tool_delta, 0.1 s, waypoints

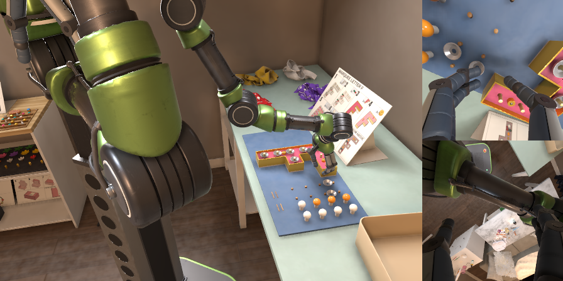R -218 137 430, 0 100 0, 89 0 -45, 126, tips 0 -75 146, 12 74 147, -12 74 147. L 356 862 1028, 2 100 -1, -50 2 86, 37, tips 0 27 145, 12 -27 147, -12 -27 146. Base. Camera 1736, -5 56 83, 100 9 0

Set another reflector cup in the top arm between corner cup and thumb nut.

R499499500500500500500 L493463526500501482499t500500500i500500500m500501500 B500500500
